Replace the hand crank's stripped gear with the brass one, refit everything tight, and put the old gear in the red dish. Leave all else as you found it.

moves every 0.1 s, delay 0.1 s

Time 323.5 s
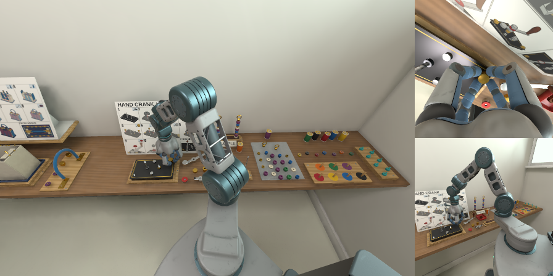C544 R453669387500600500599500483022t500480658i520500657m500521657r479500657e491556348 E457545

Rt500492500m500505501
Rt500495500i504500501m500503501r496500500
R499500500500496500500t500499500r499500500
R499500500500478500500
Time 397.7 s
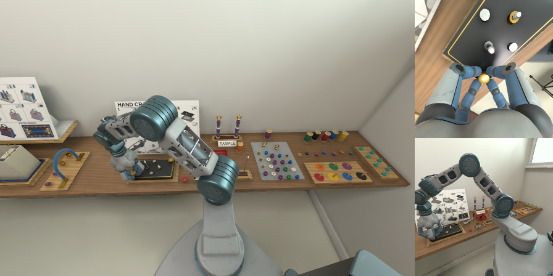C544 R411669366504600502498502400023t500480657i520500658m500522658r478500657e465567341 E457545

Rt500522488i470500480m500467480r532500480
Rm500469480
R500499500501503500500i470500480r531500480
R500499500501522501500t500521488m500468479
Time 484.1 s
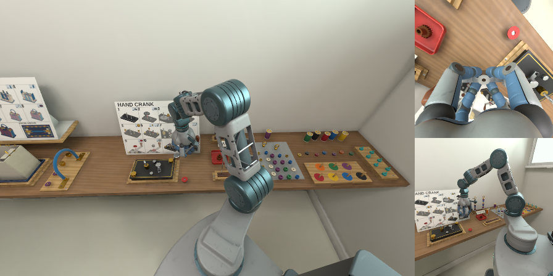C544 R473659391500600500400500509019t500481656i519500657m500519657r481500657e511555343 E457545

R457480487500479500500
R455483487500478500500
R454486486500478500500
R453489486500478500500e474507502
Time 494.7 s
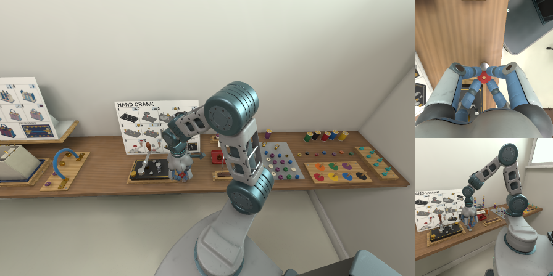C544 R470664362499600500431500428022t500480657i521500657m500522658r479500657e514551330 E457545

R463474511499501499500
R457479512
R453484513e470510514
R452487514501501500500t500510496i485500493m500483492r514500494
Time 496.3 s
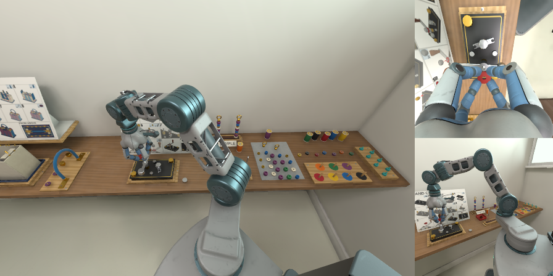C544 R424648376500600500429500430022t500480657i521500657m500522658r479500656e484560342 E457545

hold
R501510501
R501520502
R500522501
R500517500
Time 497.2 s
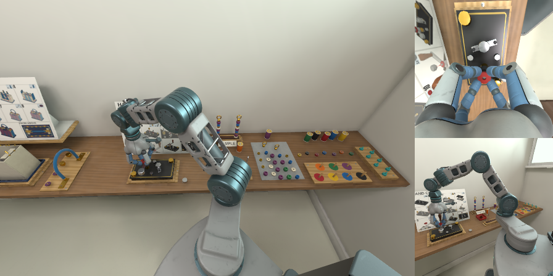C544 R424657376500600500429500429022t500480657i521500657m500522658r479500657e481562344 E457545

hold
R500500500
R500501500
R500504500
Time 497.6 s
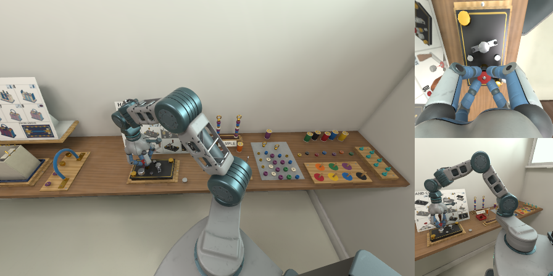C544 R424658376500600500429500429022t500480657i521500657m500522658r479500657e481562344 E457545

R500507500
R500506500
hold
hold
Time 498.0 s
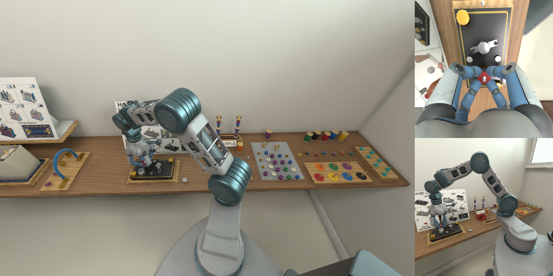C544 R424660376500600500429500430022t500480657i521500657m500522658r479500656e481563344 E457545

hold
Rt500505499i493500497m500492497r506500498
Rt500499500i501500500m500501500r500500501
Rt500498500i502500500m500502500r498500500
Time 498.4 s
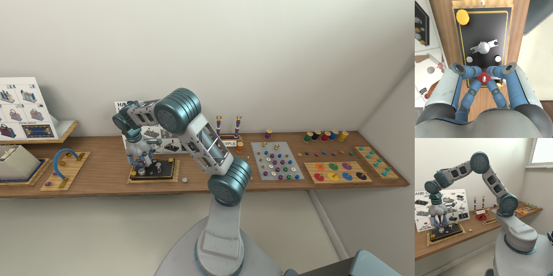C544 R424660376500600500429500430023t500480658i521500657m500522658r479500657e481563344 E457545

Rt500496500i504500500m500504500r496500500
Rt500490499i509500499m500509499r490500499
Rt500490500i508500500r491500500
Rt500494500m500505500r496500500
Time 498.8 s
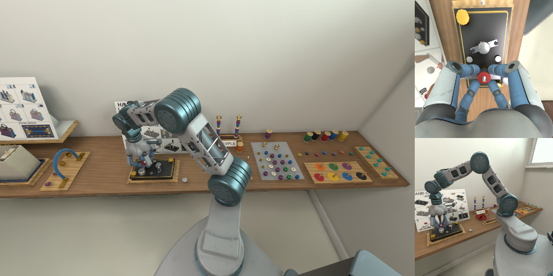C544 R424660376500600500429500430033t500475658i526500657m500527658r474500657e481563344 E457545

Rm500501500
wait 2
R500489500
R501479500
R504477499
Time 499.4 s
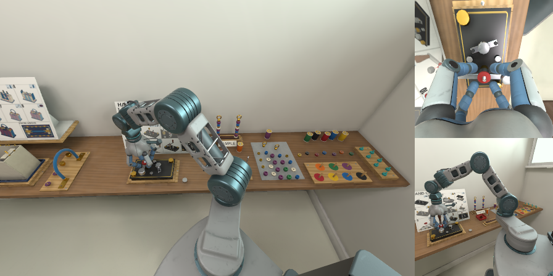C544 R424659376500600500429500430044t500469658i531500657m500532658r469500657e481562344 E457545

R509483497
R520490494
R532494490500499499500
R543499487
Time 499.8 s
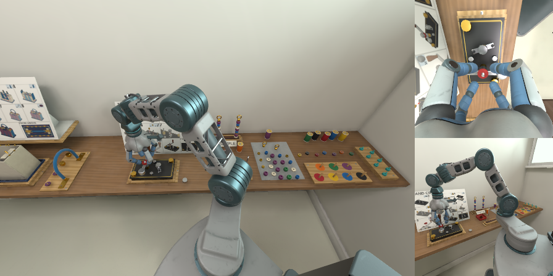C544 R427651375499600500429500429044t500469658i531500657m500532658r469500657e487558341 E457545

R549503485500499500500e540491485
R552507485
R553509484499499500500
R549513485
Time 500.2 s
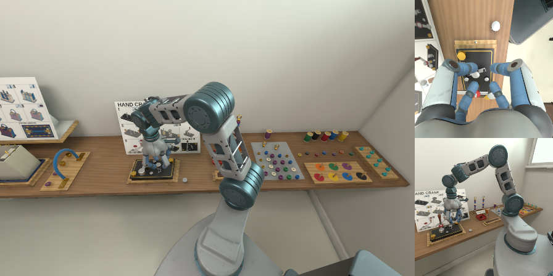C544 R446652370500600501430500429044t500469658i531500657m500531658r470500657e503554335 E457545

R546515486
R538517489
R528518492500499499500
R516516495
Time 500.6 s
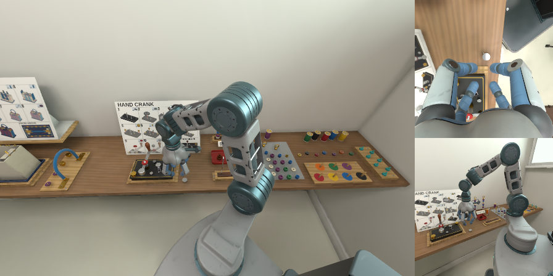C544 R466657363499600500430500428044t500469658i531500657m500531658r470500657e516551329 E457545

R507512498
R503506500
hold
R500500500
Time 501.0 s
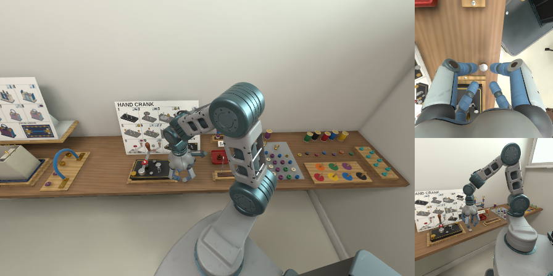C544 R473664362500600500431500427044t500469658i531500657m500531658r470500657e516551329 E457545

hold
hold
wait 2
R499511500t500502499i497500499m500497499r502500500
R498523500t500506498i491500497m500491497r508500498
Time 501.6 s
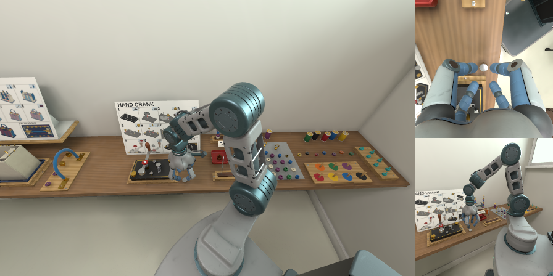C544 R473664362500600500431500427044t500469658i531500657m500531658r470500657e516551329 E457545

R498528500t500502499i497500499m500497499r502500499
R499526500t500505498i492500497m500492497r507500497
R500520500t500499500i500500501m500500501r500500501
R500514500t500504499i494500498m500494498r507500498
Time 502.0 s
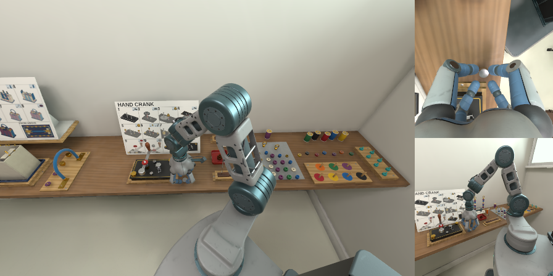C544 R472674362501600500431500428033t500473656i525500656m500525656r474500656e509554334 E457545

R500507500t500507497i489500495m500489495r512500495
Rt500498501i501500501m500501501r499500501
Rt500495503i508500504m500508504r492500504
Ri509500504m500510505r491500504
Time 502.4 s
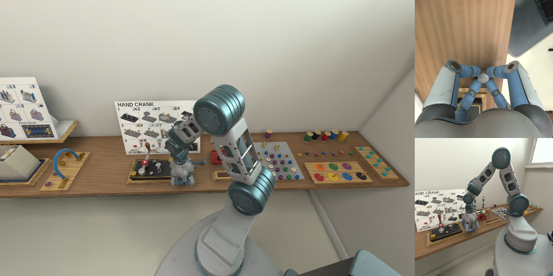C544 R472678362500600500431500427024t500477655i521500654m500520654r479500654e507556335 E457545

Rt500502501i499500502m500500502r501500502
Rt500504500m500496500r505500500
Rt500505500i494500499m500494499r507500499
Rt500505500i493500499m500494499r506500499
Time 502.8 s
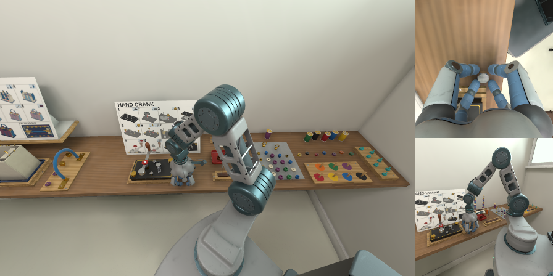C544 R472678362500600500431500427031t500475657i525500658m500525658r476500658e507556335 E457545

Rt500505500m500495500r505500500
Rt500505500i498500500m500496500r502500500
Rt500501499i498500499m500499499r502500499
Rt500509495i484500492m500486493r515500492
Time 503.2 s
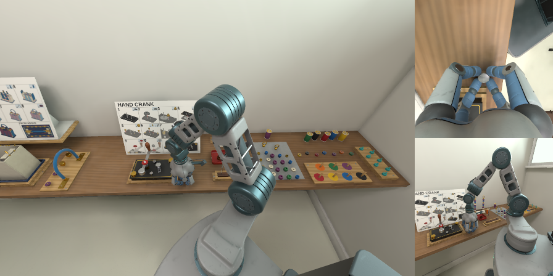C544 R472678362500600500431500428021t500479658i521500658m500520658r480500658e507556335 E457545

Rt500518490i471500483m500473484r528500483
Rt500523486i465500476m500466477r535500476
hold
hold
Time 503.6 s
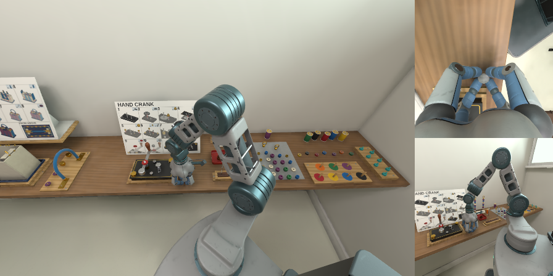C544 R472678362500600500431500427018t500481656i518500657m500518656r482500657e507556335 E457545

R500490500t500521488
R498478500500498500500
R494468502500494500500
R488462504500489500500
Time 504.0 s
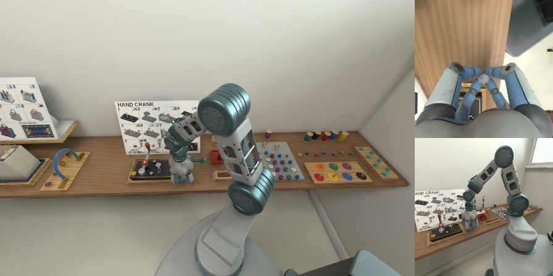C544 R471672362500600500433500426017t500481656i518500657m500518656r482500657e510554333 E457545

R479461507500481500500
R470463509499473500500
R463469511499466500500
R459474512500461500500
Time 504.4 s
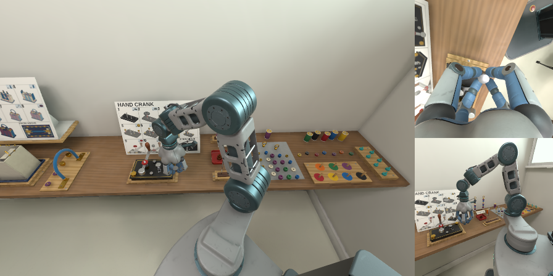C544 R461656365500600500459500409017t500481656i518500657m500518656r482500657e512551331 E457545

R456480513500458500500e474509512
R453484513500457500500
R454488513501457500500
R455491513501459500500
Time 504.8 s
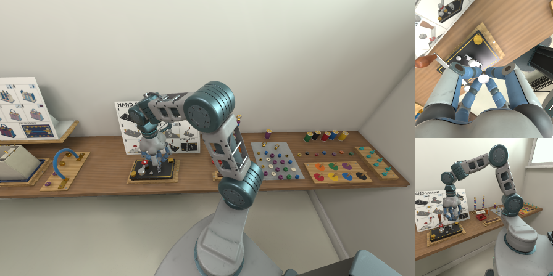C544 R443647370500600499521499402017t500481656i518500657m500518656r482500657e501554336 E457545

R462495511500464500500
R469497509500470500500
R477498507501478501500
R484499505501485501500
